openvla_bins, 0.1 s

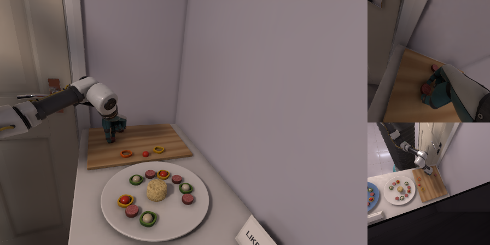R -291 59 809, -11 92 39, 1 -39 92, 17, tips 15 24 124, 15 68 126, 6 43 75, -10 41 66, -21 39 59. Base. Camera 432, 11 -91 -39

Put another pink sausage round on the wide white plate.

128 127 128 128 128 128 3 128 130 127 128 127 128 128 128 127 128 128 127 128 128 127 128 128 128
